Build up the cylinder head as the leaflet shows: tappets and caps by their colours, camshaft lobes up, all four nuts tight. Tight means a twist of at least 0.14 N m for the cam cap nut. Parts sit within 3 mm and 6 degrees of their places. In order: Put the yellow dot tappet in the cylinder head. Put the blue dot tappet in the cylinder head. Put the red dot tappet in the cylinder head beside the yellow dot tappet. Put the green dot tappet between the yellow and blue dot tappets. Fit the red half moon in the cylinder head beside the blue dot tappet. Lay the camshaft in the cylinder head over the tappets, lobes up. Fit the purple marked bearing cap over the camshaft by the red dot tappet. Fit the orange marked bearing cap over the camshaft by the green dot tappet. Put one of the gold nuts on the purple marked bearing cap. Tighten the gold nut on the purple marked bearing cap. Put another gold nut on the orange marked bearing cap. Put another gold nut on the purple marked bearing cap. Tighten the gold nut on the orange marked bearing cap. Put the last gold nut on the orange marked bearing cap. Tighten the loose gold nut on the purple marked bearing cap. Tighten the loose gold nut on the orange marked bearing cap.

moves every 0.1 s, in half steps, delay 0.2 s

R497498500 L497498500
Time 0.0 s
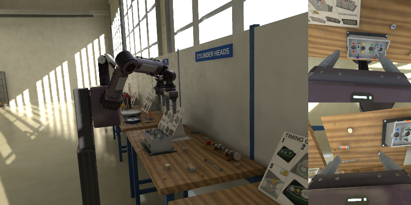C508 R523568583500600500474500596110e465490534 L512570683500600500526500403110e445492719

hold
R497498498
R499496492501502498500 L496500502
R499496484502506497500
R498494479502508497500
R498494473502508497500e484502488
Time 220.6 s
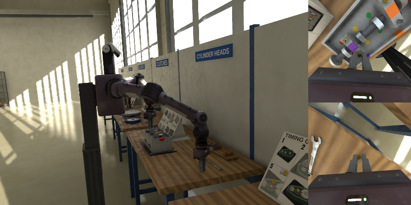C508 R558643533500600500441500420012e495531527 L487615677500600499439500421012e463517741

L496498502500606500500
L496498502500606500500
L496498502500604500500e504484491
L496498502500604500500
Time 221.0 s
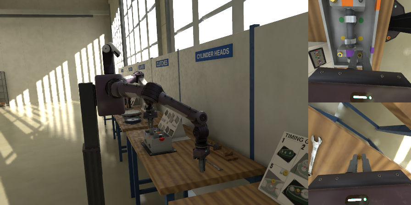C508 R558643533500600500441500420012e495531527 L487615677500600499400500500012e464513739

L496498502500606500500e506478485
L496498502500606500500
L499498502500604500500
L499498502500604500500e506478482
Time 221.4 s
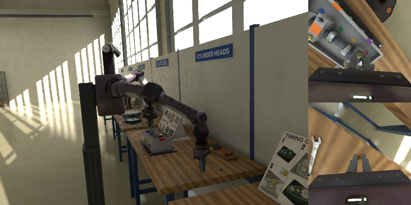C508 R558643533500600500441500420012e495531527 L487615677499600499424500564012e465509737

L498500503500606500500
L498498503500606500500
L498498503500604500500e504478485
L497498500500604500500
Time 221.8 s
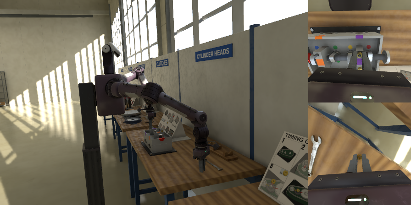C508 R558643533501600500441500420012e495531527 L487615677499600500504500600012e465503734

L497498500500606500500
L497500500500606500500e504478481
L497500500500604500500e502492494
L497500500499604502500
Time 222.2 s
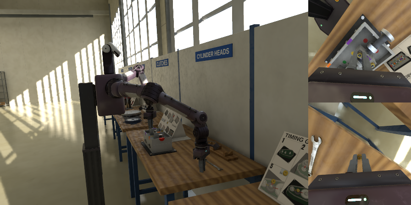C508 R558643534500600500441500420012e495531527 L487615677500600501575500566012e466498730

L496500502499606502500e501496496
L497500500500606500500e502506501
L497500500500604500500
L497498500499604502500
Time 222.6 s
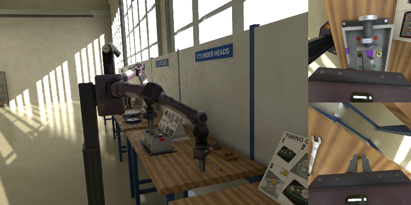C508 R558643534500600500441500420012e495531527 L487615677500600501600500502012e466498730

L496498502499598502510
L496498502500560500508
L496498502500520500500
hold
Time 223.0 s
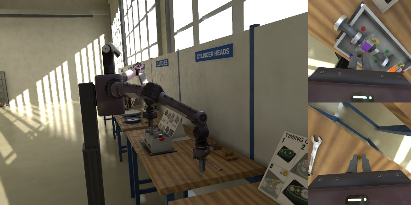C508 R558643533500600500441500420012e495531527 L487615677500600500569500427012e466495728

hold
L499500502
L499500502500492500500
L499500502500456500500
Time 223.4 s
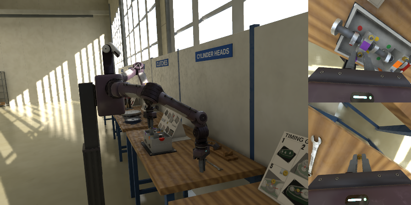C508 R558643533501600500441500420012e495531527 L487615677500600500566500425020e466495728

L499498502500416500500
L499498502501398498500
L496500502501396498500e503520510
L497500500500396500500
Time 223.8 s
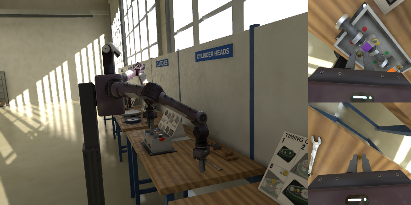C508 R558643533500600500441500420012e495531527 L487615677500600500587500451020e466498730

L497498500500396500500
L496500502500396500500
L497500500500396497500e500520510
L497500500501396498500
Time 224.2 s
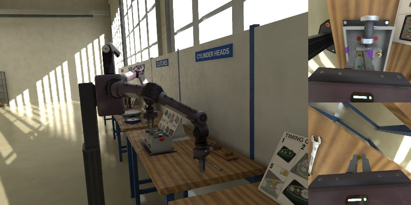C508 R558643533500600500441500420012e495531527 L487615677499600501596501528020e466503733

L497498500500396500500
L497498500498394499500
L498500503500396500500e500518507
L496500502500396500500
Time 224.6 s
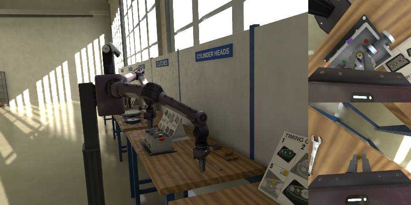C508 R558643533501600500441500420012e495531527 L487615677499600500547500588020e465508736

L497498500501396498500
L497498500501396498500
L497500500500396500500e500516503
L499500502500396500500
